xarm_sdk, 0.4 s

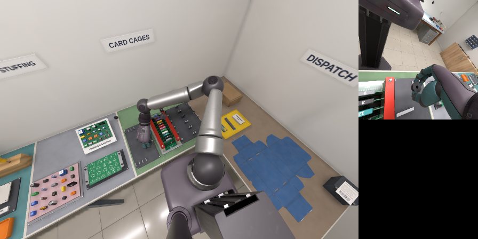R 337 201 140, 1 0 -100, -89 46 0, 21, tips 15 29 124, 24 66 125, 6 65 125, -10 43 56, -22 42 51. Base. Camera 9 130 824, 52 -19 -84, -34 -94 0
arm.set_servo_cartesian([337.0, 200.6, 139.9, -179.7, 0.3, -117.4])
arm.set_gripper_position(188)
arm.move_thumb(15.0, 28.9, 123.5)
arm.move_index(23.7, 65.8, 125.1)
arm.move_middle(6.3, 64.6, 124.6)
arm.move_ring(-10.1, 42.9, 56.0)
arm.move_little(-21.8, 41.7, 51.2)
base.move(0.0, 0.0, 0.0)

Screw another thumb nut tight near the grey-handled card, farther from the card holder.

arm.set_servo_cartesian([307.9, 133.7, 126.8, -179.8, -0.1, -109.2])
arm.set_gripper_position(59)
arm.move_thumb(16.3, 42.8, 119.5)
arm.move_index(22.6, 57.6, 123.0)
arm.move_middle(6.1, 58.3, 122.5)
arm.move_ring(-10.2, 43.2, 55.8)
arm.move_little(-21.1, 40.8, 51.8)
base.move(-0.1, -0.1, 0.0)
